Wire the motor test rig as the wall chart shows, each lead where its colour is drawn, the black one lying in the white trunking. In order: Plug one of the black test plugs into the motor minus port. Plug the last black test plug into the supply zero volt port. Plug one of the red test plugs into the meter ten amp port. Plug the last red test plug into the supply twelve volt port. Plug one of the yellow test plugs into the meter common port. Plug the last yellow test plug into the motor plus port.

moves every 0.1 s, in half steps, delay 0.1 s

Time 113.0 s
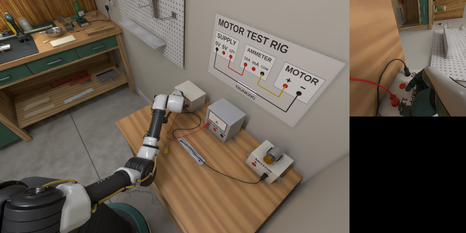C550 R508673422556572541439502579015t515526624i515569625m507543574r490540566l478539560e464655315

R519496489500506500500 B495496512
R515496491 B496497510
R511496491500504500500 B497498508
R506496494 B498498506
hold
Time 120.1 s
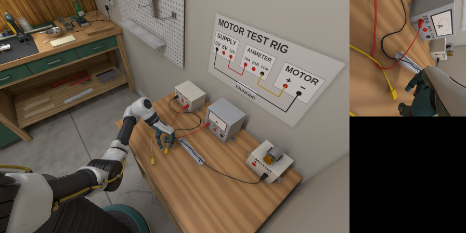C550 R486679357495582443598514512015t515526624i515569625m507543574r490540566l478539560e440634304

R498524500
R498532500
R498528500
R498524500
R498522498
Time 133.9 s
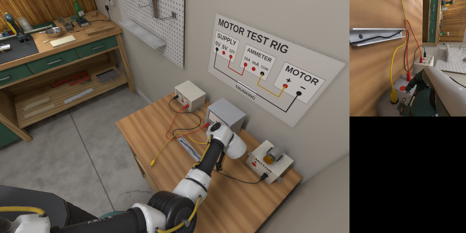C550 R550672367547571552420509560016t515525624i515569625m506543574r490540566l479539560e495615272

R461496554500496500500 B487491489
R465496550500496500500 B488492489
R469494546500496500500 B489493490
R470494538500496498500 B491494492
R474494532 B492495494
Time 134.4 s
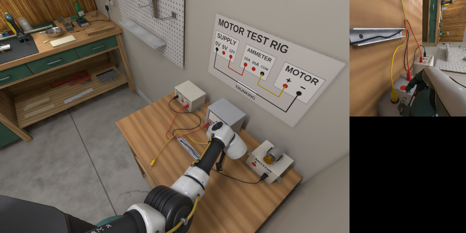C550 R550672367547571552421509560016t515525624i515569625m506543574r490540566l479539560e493613274

R480496525500498500500 B494496495
R485494517 B496497496
R491494509 B498498498
hold
hold
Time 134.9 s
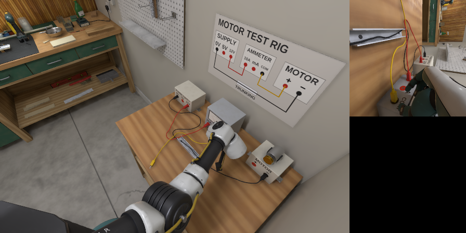C550 R550672367547571552421509560016t515525624i515569625m506543574r490540566l479539560e493611276

hold
R484496493500512500500
R469498488498522500500
R451500483498534502500
R447498483498540500500
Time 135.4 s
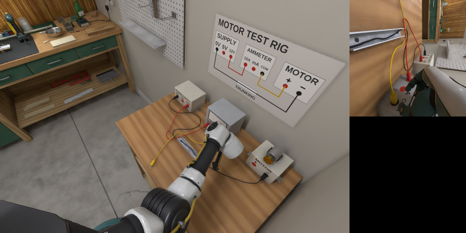C550 R548673367550572548425509565016t515525624i515569625m506543574r490540566l479539560e491617271

R443500485498544500500
R445500487498544502500
R447500487500544502500
R451500487500544502500
R451500487498544502500
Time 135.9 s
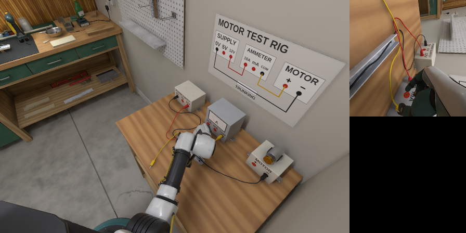C550 R536673363562573528450509586016t515525624i515569625m506543574r490540566l479539560e479631262

R453498489498544502500
R451500489498544502500
R453500491500544500500
R455498491498544500500
R455500489498544502500
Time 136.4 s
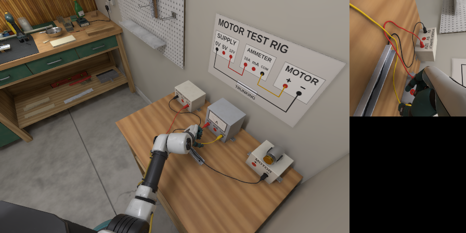C550 R525674359566575504483509598016t515525624i515569625m506543574r490540566l479539560e465637263

R455498489498544502500
R455500489498544502500
R455500491498544502500
R455500491500544502500
R455498489500544502500
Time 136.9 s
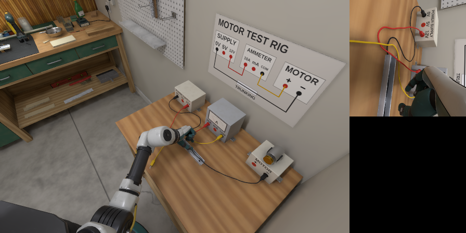C550 R515675356561576480519511598016t515525624i515569625m506543574r490540566l479539560e453637269

R455498487500544502500
R455498487500544502500
R455498487500544502500
R455496487500544504500
R455496489502544504500
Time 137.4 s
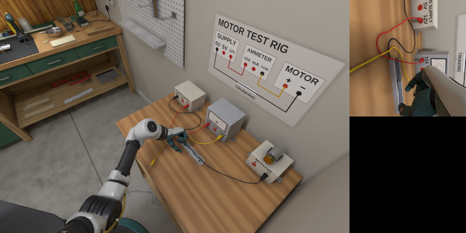C550 R504675353549578460552511585016t515525624i515569625m506543574r490540566l479539560e445635276

R457496487502542502500
R455496485500542502500
R457496485500542502500
R455496487500544504500
R457496485502544502500
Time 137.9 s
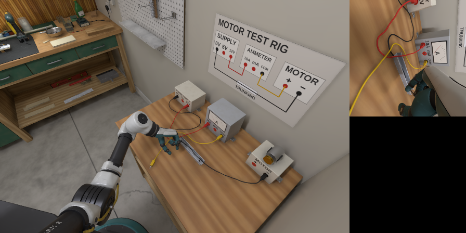C550 R494675349530579447578511562016t515525624i515569625m506543574r490540566l479539560e440631283

R455496485502544502500
R457500485502544502500
R457502485500544504500
R457504485502542504500
R457506483502542502500
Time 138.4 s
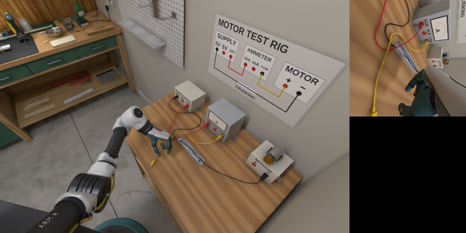C550 R483676346508581442595512530016t515525624i515569625m506543574r490540566l479539560e437626289

R455508483502544502500
R457508483502542502500
R463506486502536502500
R471504488502528500500
R483500491500518500500
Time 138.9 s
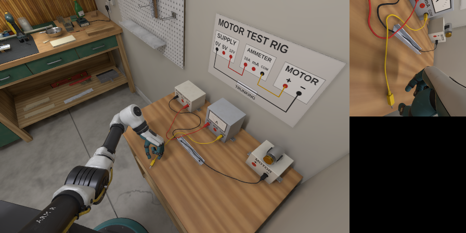C550 R473678343489582444599514500016t515525624i515569625m506543574r490540566l479539560e436622293

hold
hold
hold
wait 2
R500498498
R500498496
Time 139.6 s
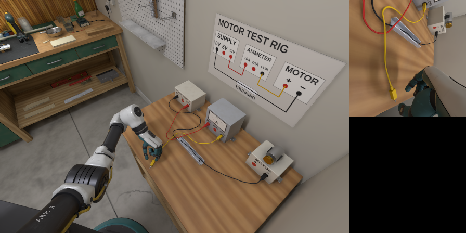C550 R470679341483582445598514490016t515525624i515569625m506543574r490540566l479539560e436622293

hold
hold
hold
R498510500502498500500
R496522502
R496530502
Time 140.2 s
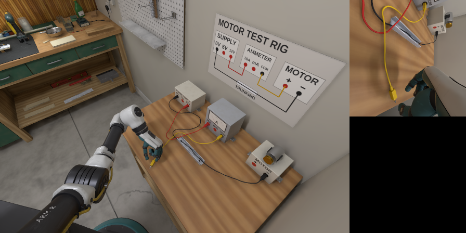C550 R471680341483582445599514490016t515525624i515569625m506543574r490540566l479539560e436622293

R498526502
R500524498
R498522498
R498512498
hold
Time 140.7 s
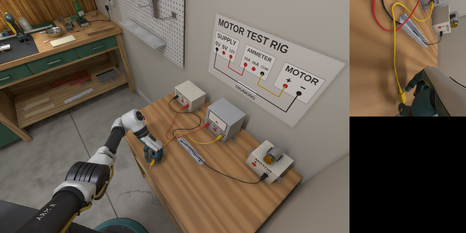C550 R470687342483582446599514491016t515525624i515569625m506543574r490540566l479539560e437620295

hold
Rt500504500i500495500
hold
Ri501495500
Rt500503500i501494500
Rt500503500
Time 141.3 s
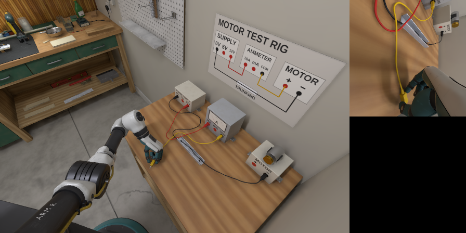C550 R470687342483582446599514491010t515529624i515564626m506543574r490540566l479539560e437620295

Rt500503500i501494500
Rt500503500i501494500
Rt499503500i500494500
Rt500501500i500496499
Rt500507498i501492497m500500499r500500499l500500499
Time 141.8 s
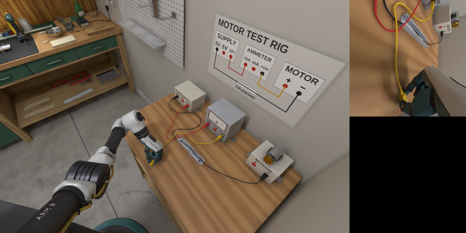C550 R471687342483582446599514491004t515531624i516558626m506543574r490540566l479539560e437620295

Rt502510497i502490496m500500497r500500497l501500497
Rt501507498i501495498
Rm500500497r500500497
Rm500500497r500500497l501500497
R498494498m500500497
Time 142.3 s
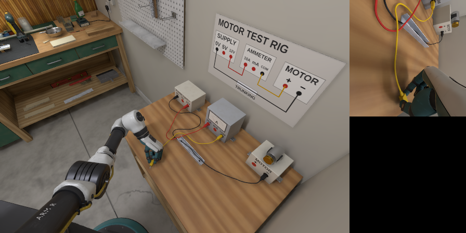C550 R470688342483582446599514491003t515532624i516557625m506543571r490540563l479539557e437620295

R498476500m500500497r500500497
R498456498m500500497r500501498l500501499
R498444500
R498450496
R498466498m500501499r499501499l500501499
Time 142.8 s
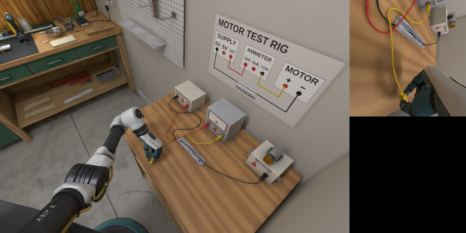C550 R470682342483582446599514491003t515532624i516557625m507544567r490541559l479540554e436622293

hold
hold
hold
R514494503498488500500
R530490506496478502500
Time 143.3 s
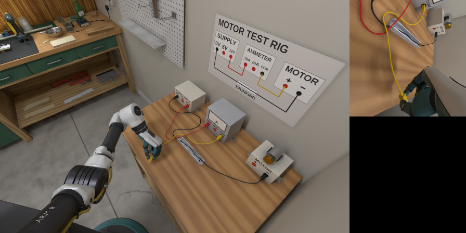C550 R470678342483582446599514491004t515532624i516557625m507545566r490542558l479541553e436622293

R547488509494468504500
R555488511494462506500
R559488512494458506500
R561486512494458504500t502506498
R561486510494458504500t502508498i501493498m500500499r500501499l500500499
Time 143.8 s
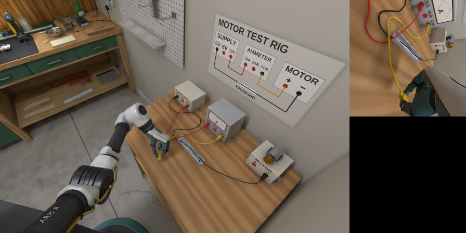C550 R482676344495579439597518515004t515532624i516557625m507545566r490542558l479541553e440622293

R559488510494458506500t502509497i501491497m500500498r500501498l500501499
R559488510494460506500t502510497i501490496l500501498
R557488511494460506500t502512497i502489496m500500498
R559486510494458504500t502513496i502488495r500501499
R559486510494458504500
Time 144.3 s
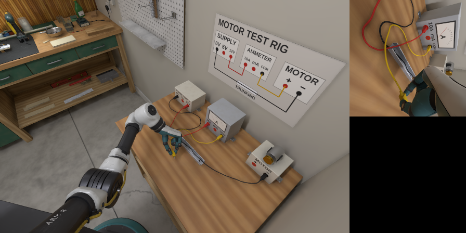C550 R497673347512576436586524545003t515533624i516556625m507545564r490542557l478542551e446624291

R559486510494460504500t502514496i502488496
R559486510494460506500
R559486510492458506500
R561486508494458506500
R561486508494458506500
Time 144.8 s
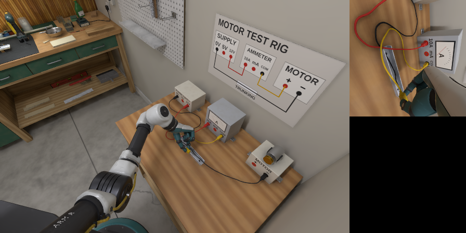C550 R512671350529574439565531569002t515534624i516557626m507545563r490543556l478542551e454624289

R561486506494458506500
R558486504494458504500
R558490498494458502500
R555496487492460500500
R555500479492460498500
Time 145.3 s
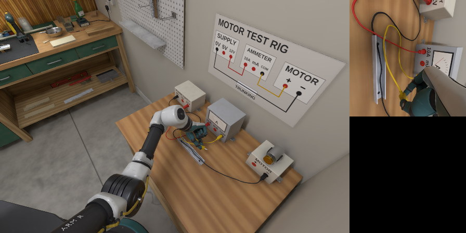C550 R526669352544572447539538584002t515534624i516557626m507545563r490543556l478542551e463624286

R552502469492460498500
R552504467494458496500
R552504463494458496500
R554506463492458497500t503508498i501491497
R554504463492460497500t503505499i500494498
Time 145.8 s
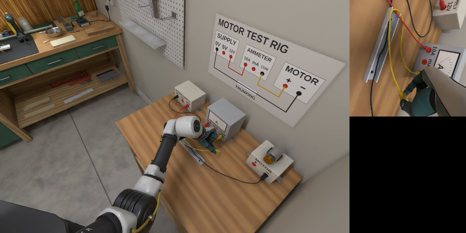C550 R541670346563568462507544590002t515534624i516557626m507545563r490543556l478542551e472628275

R554504465492460497500m500500501r500499501l501500501
R554504463492460497500t501506498
R556504462492458497500t498507498i501492498
R558504460492458497500t497506498i502487496r500501499
R556506460492458497500t498506498i501491497m500500499l500500499
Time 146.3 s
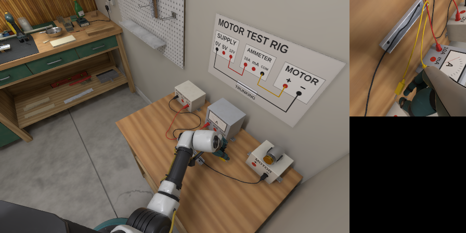C550 R555672338574564480479550584000t518538623i516554625m507545564r490542557l479542552e482628263

R554506461492460497500t499507498i501492497
R552504465494460496500t498499502i499501502m500499511r500497510l500497508
R546502469494466496500i500501502r500497510
R536502474494472498500t499501502i500500501
R519500485t499504500
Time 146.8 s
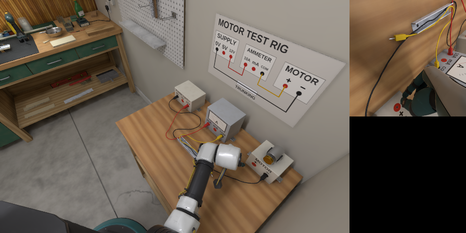C550 R567674331579561500457556571000t516538624i517552625m507543569r490541561l478539555e493624254

R506498494498494500500t500505500i500498500
Rt500507498i501493498m500500499r500500499
R496494500t501506498m500500497r500500497l501500497
Rt501504498i501494498
Rm500500497r500500497
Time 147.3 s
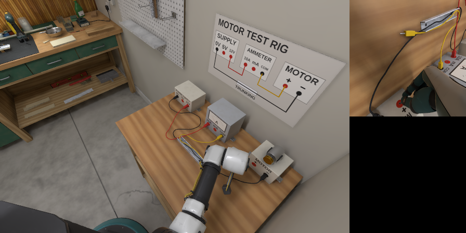C550 R571674329579561506451558565000t515540625i517552626m507544574r490540566l478539559e494622253

R494498498502506500500t500503499i500497499
R486498501504516502500t500496500i499506501m500500501r500500501l500500501
R478498503508526503500t500488500i498516501m500500503r500500502l500500502
R472498504510536505500t500486500i499515500l500500503
R470498504510540505500i499512499r500500502
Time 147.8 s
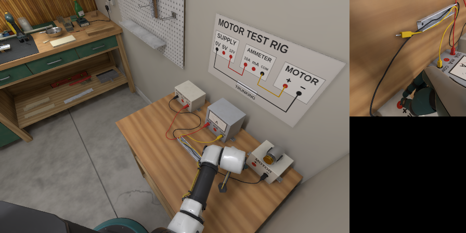C550 R569675329579562500456555571000t515536624i516556626m507544572r490540564l479539557e493624253

R468498504512542505500t500495500r500500502
R470496504512542503500
R470498504512542503500
R472498504512542503500
R472498504512542503500
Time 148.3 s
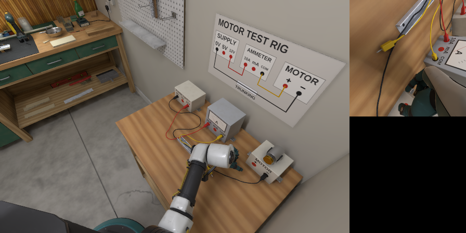C550 R563675330573566481481546587016t515525625i515568625m507544574r490540566l479539560e488627255

R472496504512542501500
R472496504512542501500
R470496504514542499500
R472496504514542499500
R472496504512542497500
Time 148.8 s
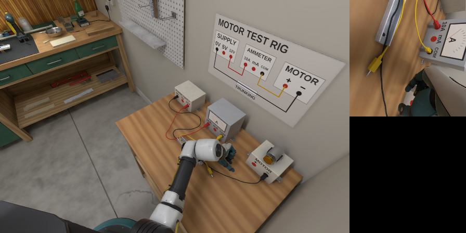C550 R557675330563570466508538592016t515525625i515568625m507544574r490540566l479539560e482630259

R474496504512542497500
R470496502512542495500
R472496502512542495500
R472498502512542493500
R472498504512542493500
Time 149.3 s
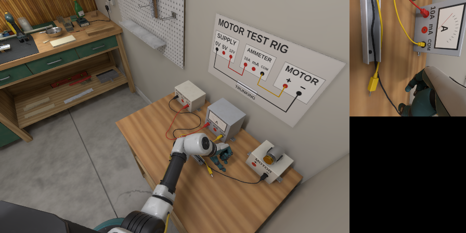C550 R549676331549573453543526586016t515525625i515568625m507544574r490540566l479539560e476631264

R472502502509542491500
R472502502509540491500
R472504502509540491500
R472506502509542491500
R472506502507542490500
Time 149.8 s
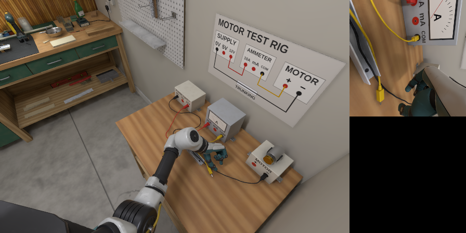C550 R543677331538575445569517571016t515525625i515568625m507544574r490540566l479539560e470631271

R472506500507542490500
R474504500507538492500
R478502499507532492500
R484500499504522494500
hold
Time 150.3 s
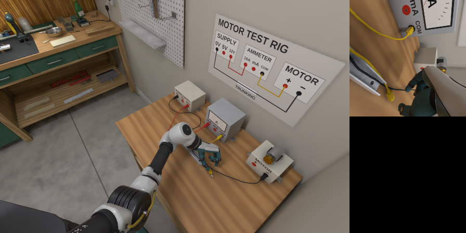C550 R537679331523577440590506543016t515525625i515568625m507544574r490540566l479539560e466627280

hold
hold
R497512490504498502500t500504499i500498500
R499526482506496502500t501509498i501493499m500500499r500500498l500501498
R499534478506496502500t500504500i500498500m499500500r500500499l500501500
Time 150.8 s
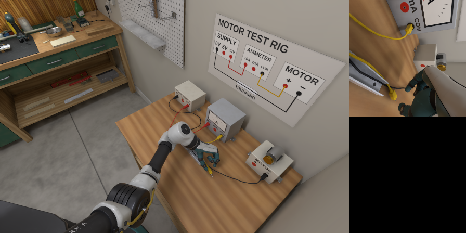C550 R536681331521578441592505539013t515527624i515567625m507544574r490540566l479539560e466627281

R499528486t501507499i501494499m500500499r500500498l500500499
R496522496t499496501i499503501m500500501r500500501l500500501
R494516504
R493508512
R493502514
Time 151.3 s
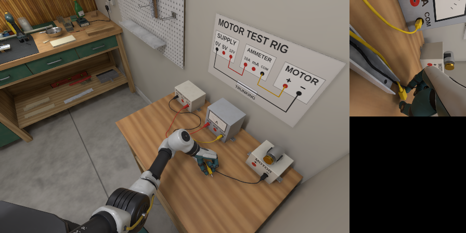C550 R535687329522579442591505541011t515529624i515566626m507544574r490540566l478539559e465629278

Rt500499500
hold
hold
R498496498t500505500i500494500
hold
Ri501493500
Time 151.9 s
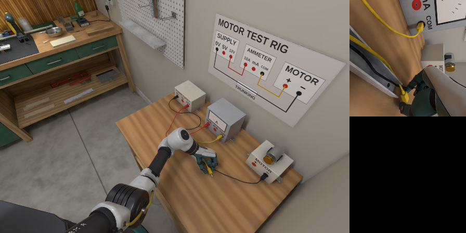C550 R535688331522579442591505541011t515528624i515565626m507544574r490540566l478539559e465627280

Rt500504500i501493500
Rt500504500i501493500
Rt500504500i501496499
Rt500506498i501491497
Rt501512496i502486495m500500497r500500497l501500498
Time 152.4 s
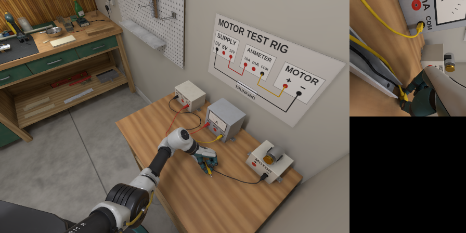C550 R535688331522579442591505541003t515533625i516558627m507544574r490540566l478539559e465627281

Rt501510497i502488496
Rt501508498i502490497m500500497r500500497l501500497
Rm500500497r500500497
Rm500500497r500500497l500500498
R498486498m500500497r500500497l500500498
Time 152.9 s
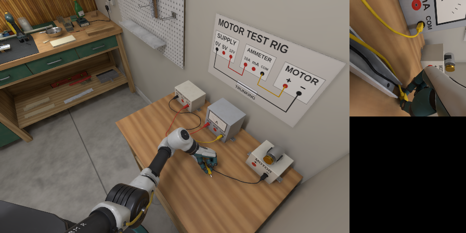C550 R535688331522579442591505541002t515533624i516557626m507544571r490540562l479539557e465627281

R498466498
R498450498m500500497r500501498l500501498
R498442498
R498454498
Rr499501499
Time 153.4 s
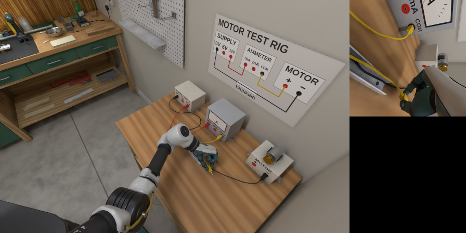C550 R535680331522579443591504541002t515533625i517556626m507544566r490541559l479540553e465629278

R498490498
hold
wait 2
R504494498498490502500
R510490499494478504500
R518488497490466507500
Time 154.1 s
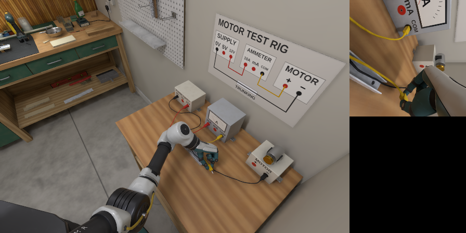C550 R535678331522579442591505541002t515533625i517556626m507544566r490541558l478541553e466629278

R522486499490462507500
R524486497490460507500
R524484499490460507500
R522484499490458507500r500501500l500500499
R522484499488458507500t502509498
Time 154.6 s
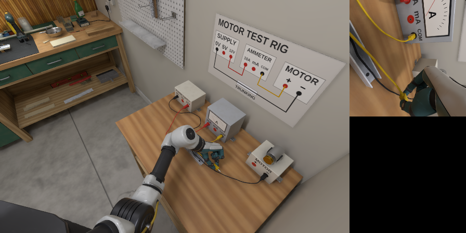C550 R540676331534576444576513564002t515533625i517556626m507544566r490541558l478541553e469631271

R522486497489458509500
R524486497489460509500
R524484497490460507500
R524484497490458507500
R524488495488458505500
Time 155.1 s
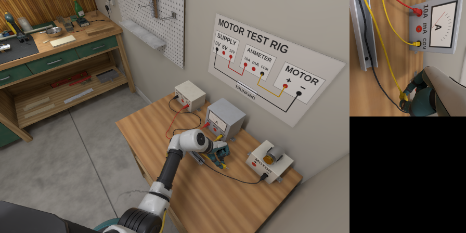C550 R547673331547574451549524583002t515533625i517556626m507544566r490542558l478541552e475632265

R526490496488458505500
R524496495488460501500t501510497i501490497m500500499r500500499
R524498495488458499500
R524500495488458497500t501511497i501489497l501501499
R526500494488458497500t501508498i501491497
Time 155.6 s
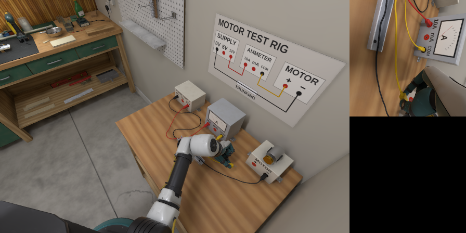C550 R554672331561570463515535592002t515533625i516557626m507544565r490542558l478541552e481630259

R526502494488460497500
R524502493488462497500l500500501
R516500495492474497500
R506498498498488498500r500500501
hold
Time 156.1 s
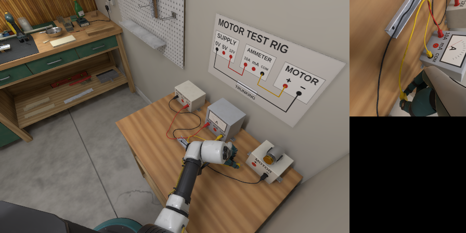C550 R561673330572566477488544589002t515533625i516557626m507544565r490542557l478541552e486628255

hold
hold
hold
hold
R508498496494484498500
R518500495490470497500
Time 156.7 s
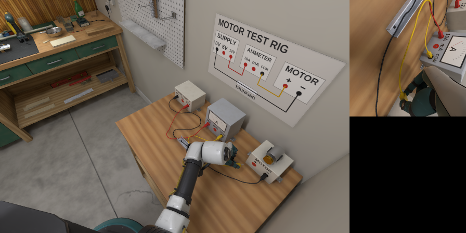C550 R561673330572566478487544589002t515533625i516556626m507544565r490542558l478541553e487628255

R528502492488460497500
R528502492488460497500
R528502492488458497500
R526500494488460497500
R522500495490464497500
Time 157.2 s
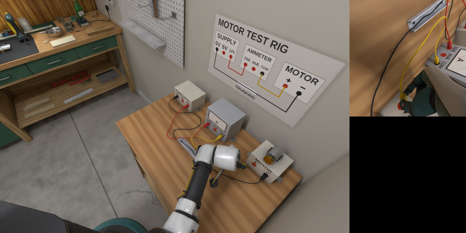C550 R568674330578562496462553575002t515533625i516556626m507544565r490542558l478541553e491625253

R518498495492472497500
R508498498496484498500
hold
hold
hold
hold
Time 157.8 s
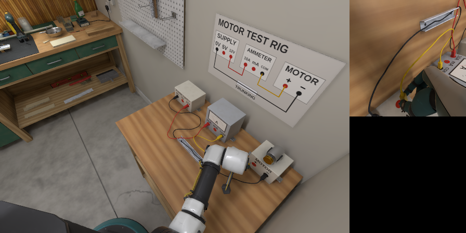C550 R571675330579561506451557566002t515533625i516556626m507544565r490542558l478541553e494622253

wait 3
R500502494496496502500
R505510492494492506500t500509497
R511514489495488508500
R511516491495488508500
R510512493496490506500
R508508496496492504500
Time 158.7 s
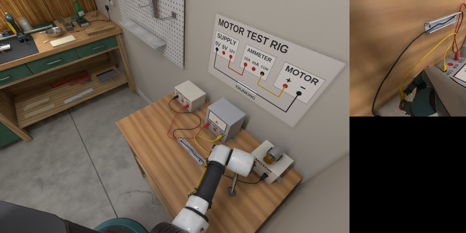C550 R572677329576564508446557562002t515533624i516557626m507544565r490542558l478541553e496620256

R508504498498496504500
R508500502498498502500
R508498505
R508496507
R508494507
